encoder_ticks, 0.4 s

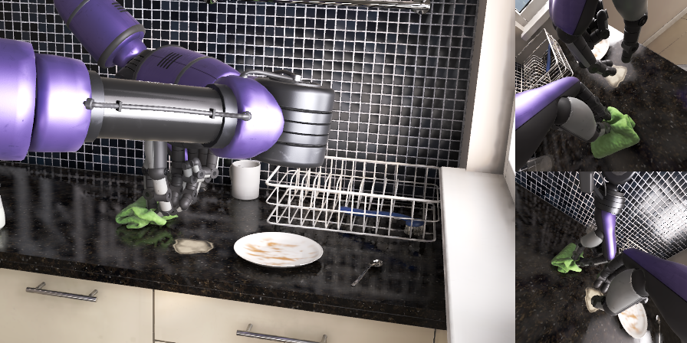R joints 85 6 -91 103 -133 74 -111, 634 196 111, 0 1 -100, 84 54 1, 24, tips 26 57 218, 41 107 219, 11 107 219, -17 71 116, -37 68 104. L joints -55 142 29 107 108 -29 0, 677 360 38, -21 23 -95, -64 70 32, 1, tips 26 -61 218, 42 -87 220, 11 -90 219, -17 -71 105, -37 -70 95. Torso joints 506. Camera -12 -1170 614, 52 81 -27, 85 -53 4
3010,2120,1014,3225,540,2895,786,24,26,57,218,41,107,219,11,107,219,-17,71,116,-37,68,104,1421,3660,2381,3267,3282,1716,2047,1,26,-61,218,42,-87,220,11,-90,219,-17,-71,105,-37,-70,95,506

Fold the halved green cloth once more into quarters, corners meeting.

3011,2119,1014,3225,539,2896,787,24,26,57,218,41,107,219,11,107,219,-17,71,116,-36,68,105,1469,3597,2380,3311,3267,1733,2035,0,29,-86,211,39,-77,215,10,-79,214,-17,-73,99,-38,-73,89,506
